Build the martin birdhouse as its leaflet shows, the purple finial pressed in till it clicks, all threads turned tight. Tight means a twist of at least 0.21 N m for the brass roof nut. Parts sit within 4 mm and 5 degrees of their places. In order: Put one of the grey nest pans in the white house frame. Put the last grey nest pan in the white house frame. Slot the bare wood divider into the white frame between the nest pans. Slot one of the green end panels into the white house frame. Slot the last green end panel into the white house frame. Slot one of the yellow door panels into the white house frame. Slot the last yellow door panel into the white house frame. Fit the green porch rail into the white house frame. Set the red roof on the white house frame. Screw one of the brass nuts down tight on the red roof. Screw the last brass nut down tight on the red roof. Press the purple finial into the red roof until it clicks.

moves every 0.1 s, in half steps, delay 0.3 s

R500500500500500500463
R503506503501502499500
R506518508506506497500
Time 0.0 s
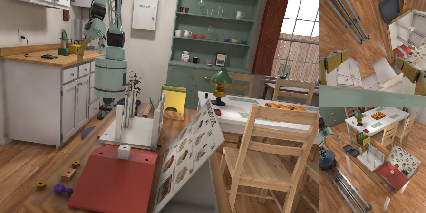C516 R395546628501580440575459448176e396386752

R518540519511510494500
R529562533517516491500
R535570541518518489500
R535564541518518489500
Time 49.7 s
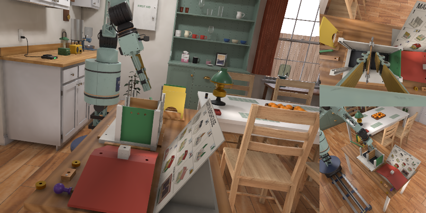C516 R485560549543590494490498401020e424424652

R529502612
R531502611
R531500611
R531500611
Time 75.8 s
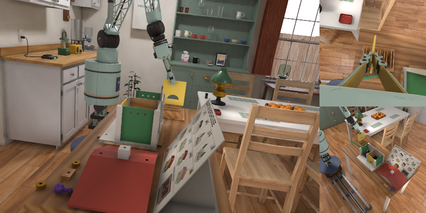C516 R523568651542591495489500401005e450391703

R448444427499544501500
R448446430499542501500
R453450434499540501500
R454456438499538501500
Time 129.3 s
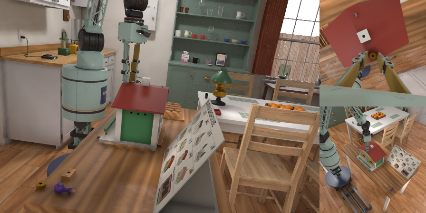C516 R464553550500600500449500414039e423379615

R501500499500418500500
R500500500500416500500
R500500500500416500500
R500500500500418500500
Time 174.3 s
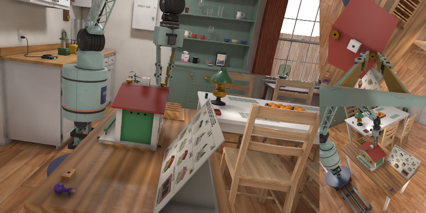C516 R504553546500600500595500530029e445389611

R500502500499580501500
R500502500500582500500
R500502500500584500500
R499502501500584500500
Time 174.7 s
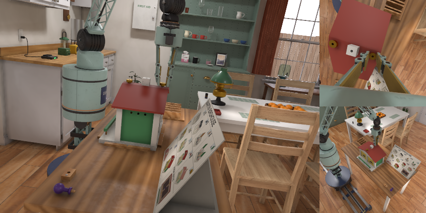C516 R504553546500600500600500500029e445389611

R499502501500584500500
R497502500500582500500
R497502500500584500500
R499502501500584500500
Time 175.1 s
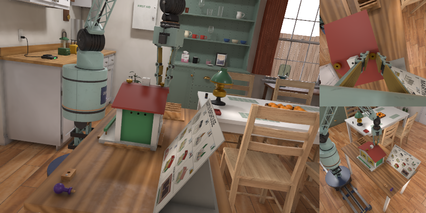C516 R504553546500600499582500443029e445389611

R499502501500584500500
R499502501500582500500
R499502501500582500500
R499500501500584500500
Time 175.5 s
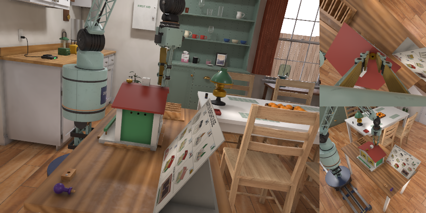C516 R504553546500600500535500406029e445389611

R499500501500584500500
R499500501500584500500
R499500501500582500500
R499500501500582500500
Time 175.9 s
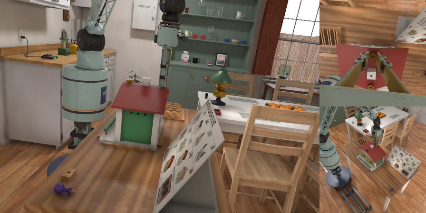C516 R504553546500600500476500403029e445389611

R499500501500584500500
R499500501500584500500
R500500503500584500500
R500500503500584500500
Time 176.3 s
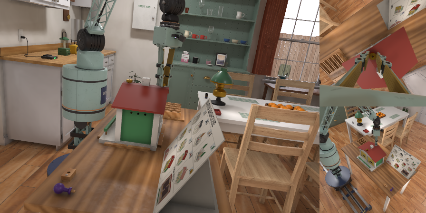C516 R504553546500600500425500433029e445389611

R500500503500582500500
R499500501501582501500
R500500503503584500500
R500500503501584499500
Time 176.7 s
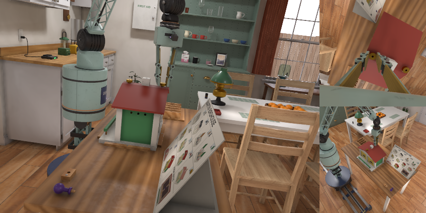C516 R504553546500600499401500488029e445389611

R500500503500584500500
R500500503500582500500
R500500503500582500500
R500500503501584499500
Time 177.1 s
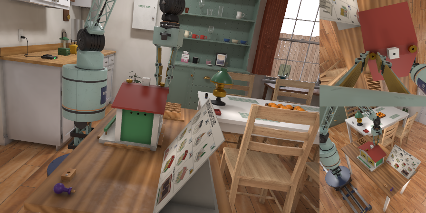C516 R504553546500600500412500547029e445389611

R501500501500584500500
R501500501500582500500
R501500501500582500500
R500500500500584497500
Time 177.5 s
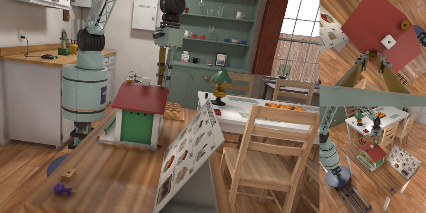C516 R504553546500600500454500589029e445389611

R500500500500584497500
R500500500500582500500
R501500501500562503500
hold
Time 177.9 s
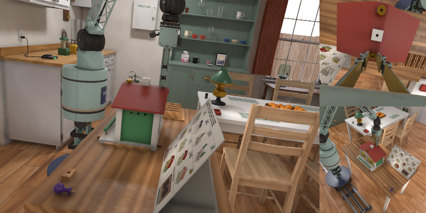C516 R504553546500600500512500599029e445389611

R500500500499506499500
hold
R500500500
R500500500501500501510
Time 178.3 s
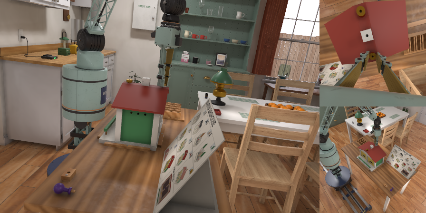C516 R504553546499600500546500589029e446389610

hold
hold
hold
hold
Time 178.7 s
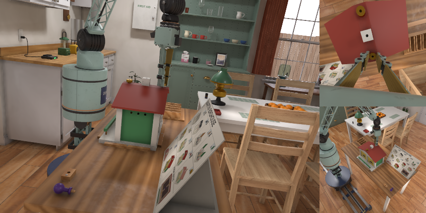C516 R504553546500600500546500589032e445389611

R500500500500480500500
R501500501500446500500
R501500501500424500500
R500500500500418500500
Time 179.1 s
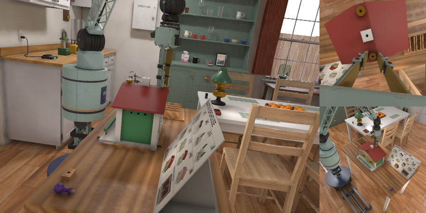C516 R504553546499600500545500589039e445389610

R500500500500416500500
R500500500500416500500
R500500500500416500500
R500500500500418500500
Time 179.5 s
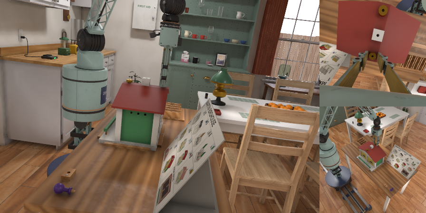C516 R504553547499600500494500600039e445389611

R500500500500418500500
R500500500500416500500
R497500500501416501500
R499500501501418501500
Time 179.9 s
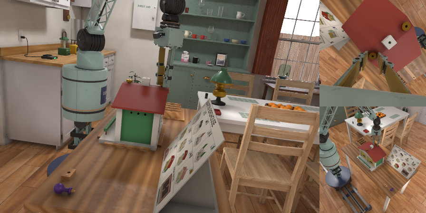C516 R504553547500600500438500578039e445389611

R500500500500418500500
R500500500501418499500
R500500500500416500500
R500500500500416500500
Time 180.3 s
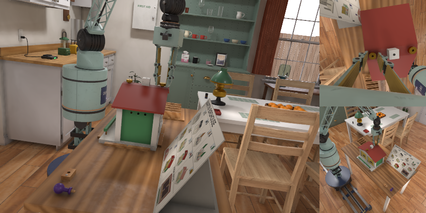C516 R504553547499600500404499529039e445389611

R500500500500418500500
R499500499500418500500
R500500500500418500500
R500500500500416500500
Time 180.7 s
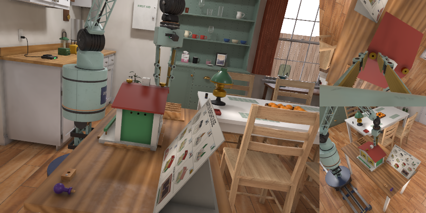C516 R504553547500600500405500469039e445389611

R500500500500416500500
R500500500501416501500
R500500500501418501500
R500500500500418500500
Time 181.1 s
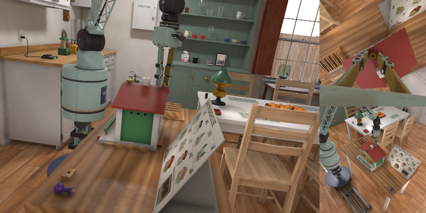C516 R504553547500600500439500421039e445389611

R500502500500416500500
R500498500500416500500
R501500499500418500500
R500500500500418500500
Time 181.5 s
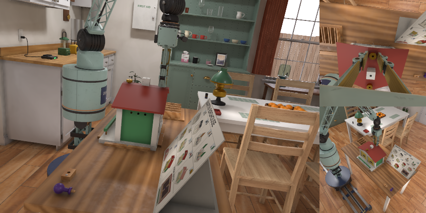C516 R504553547500600500495500400039e445389611

R499500501500416500500
R500500500500416500500
R499500499500418500500
R501500499500418500500
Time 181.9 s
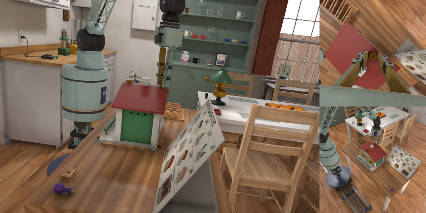C516 R504553547500600500552500415039e445389611

R500500500500418500500
R500500500500418500500
R500500500500444500500
R500500500500476500500
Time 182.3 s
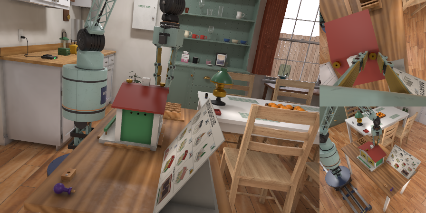C516 R504553546500600500591500460039e445389611

hold
R500500500500502500482
hold
hold
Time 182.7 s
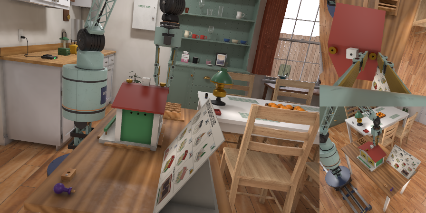C516 R504553547500600500600500492039e445389611

hold
hold
hold
hold
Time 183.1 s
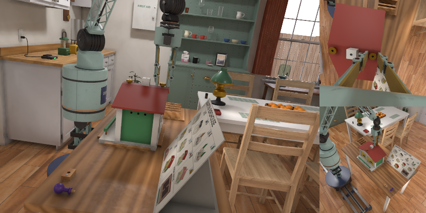C516 R504553546500600500600500491039e445389611

hold
R500500500500502500493
R500500500500526500504
R499500499500558500500
R499500499500578500500
R499500501500584500500
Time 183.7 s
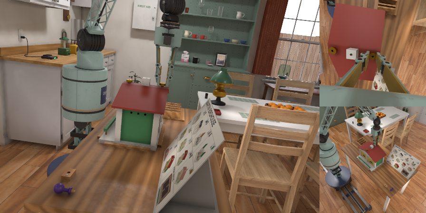C516 R504553546500600500600500490027e445389611

R499500501500584500500
R499500501500584500500
R497500500500584500500
R499500501500582500500
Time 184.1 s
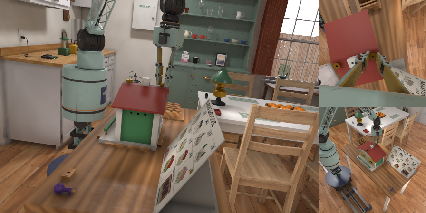C516 R504553546500600500583500444027e445389611

R499500501500582500500
R499500501500584500500
R499500501500584500500
R499500501500584500500
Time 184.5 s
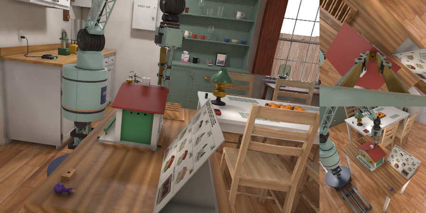C516 R504553546500600500537500407027e445389611

R499500501500584500500
R499500501500584500500
R499500501499582501500
R499500501499582501500
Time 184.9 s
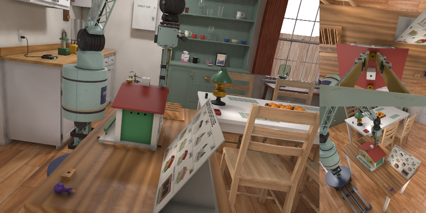C516 R504553546500600500477500403027e445389610

R499500501500582500500
R499500501500584500500
R500500503500584500500
R500500503500584500500
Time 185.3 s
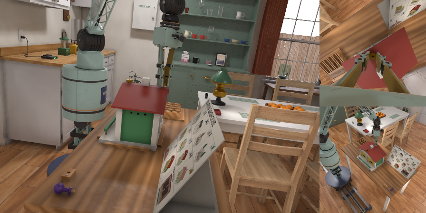C516 R504553546500600500426500433027e445389611

R500498503500582500500
R500498503500582500500
R500498503501584499500
R500498503501584499500
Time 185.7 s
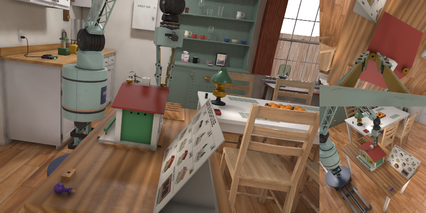C516 R504553546500600499401500487027e445389611

R500498503501584499500
R500498503500584500500
R501498501500584500500
R501498501500582500500
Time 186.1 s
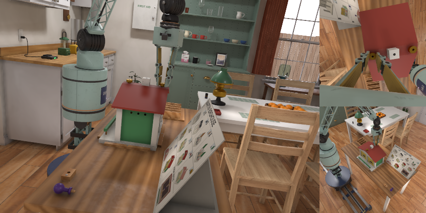C516 R504553546500600500411500545027e445389611

R501498501500582500500
R501498501501584499500
R501498501500584500500
R500498500500584500500
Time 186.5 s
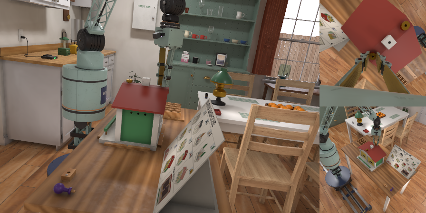C516 R504553546499600500452500588027e445389611

R501498501500582500500
R500498500499578499500
R500498500499550499500
R500498500
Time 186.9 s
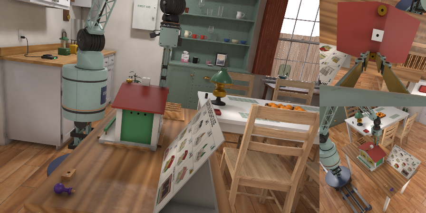C516 R504553546499600500511500599027e445389610

R500498500500502500500
hold
hold
hold
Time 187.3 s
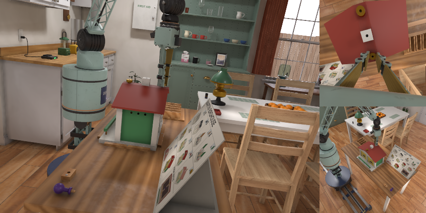C516 R504553546500600500546500589027e445389611

hold
hold
R500496500
hold
hold
R500496500500500500512
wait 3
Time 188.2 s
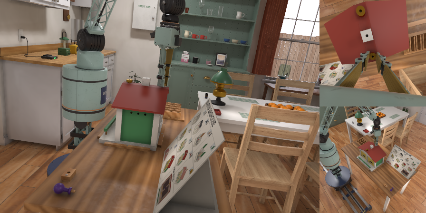C516 R504553546500600500546500589027e445389611

R500502500500482500500
R500502500500450500500
R500500500500426500500
R500500500500418500500
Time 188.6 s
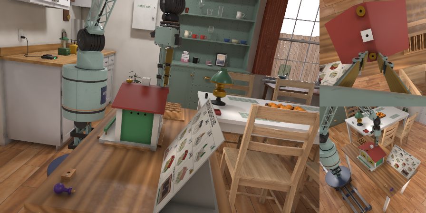C516 R504553546500600500545500589039e445389611

R500500500500416500500
R501500501500416500500
R501500501501416501500
R499500501501418501500
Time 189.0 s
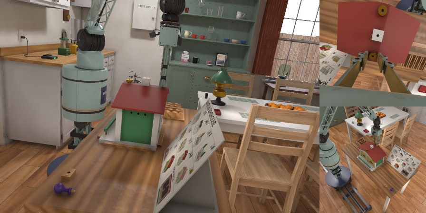C516 R504553546500600500495500600039e445389611

R499500499500418500500
R499500501500416500500
R500500500500416500500
R500500500500418500500
